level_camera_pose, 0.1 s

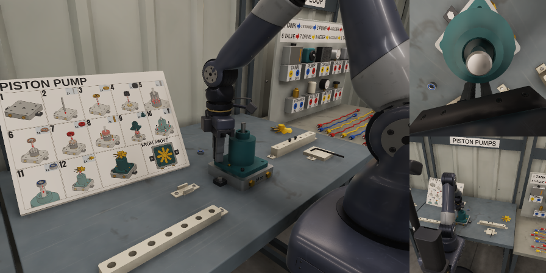R 39 297 658, 0 100 0, 27 0 -96, 13. Base. Camera 352, 0 34 94, 100 -1 0
R510574415500600500527500404013 B500500500

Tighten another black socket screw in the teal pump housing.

R510574414500600500563500422000
